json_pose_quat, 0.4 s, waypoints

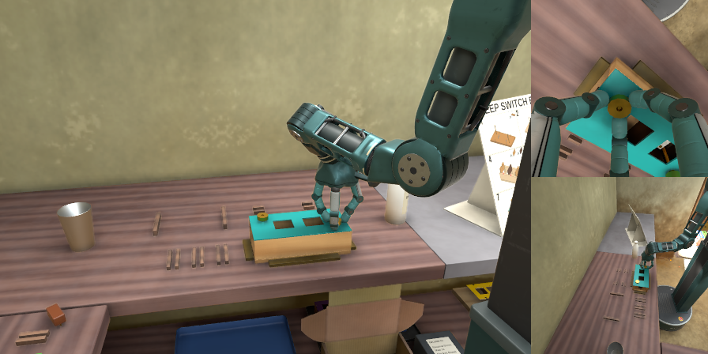R 387 65 79, 0 -1 -100, -2 100 -1, 26, tips 0 -22 151, 18 11 152, -17 10 152. Base. Camera -357 434 534, 89 -25 -39, -28 -96 -3
{"arm": {"position": [0.387, 0.065, 0.079], "rotation": [0.001, -0.011, 1.000, -0.003], "gripper": 0.026, "thumb": [0.000, -0.022, 0.151], "index": [0.018, 0.011, 0.152], "middle": [-0.017, 0.010, 0.152]}, "base": [0.000, 0.000, 0.000]}

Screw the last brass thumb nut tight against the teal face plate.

{"arm": {"position": [0.387, 0.064, 0.082], "rotation": [0.001, -0.019, 1.000, -0.002], "gripper": 0.031, "thumb": [0.000, -0.024, 0.153], "index": [0.022, 0.012, 0.151], "middle": [-0.020, 0.012, 0.151]}}
